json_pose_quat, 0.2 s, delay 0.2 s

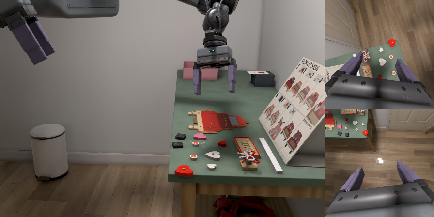R 353 -401 361, 32 30 -90, 70 -71 1, 94. L 537 26 224, 23 -40 -89, -97 -14 -19, 94. Camera 953 -817 456, -55 78 -30, 82 58 0
{"right": {"position": [0.353, -0.401, 0.361], "rotation": [0.080, -0.901, -0.372, -0.210], "gripper": 0.094}, "left": {"position": [0.537, 0.026, 0.224], "rotation": [0.074, 0.720, -0.651, 0.226], "gripper": 0.094}}

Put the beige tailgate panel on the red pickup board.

{"left": {"position": [0.560, 0.081, 0.152], "rotation": [0.111, 0.772, -0.570, 0.259], "gripper": 0.078}}
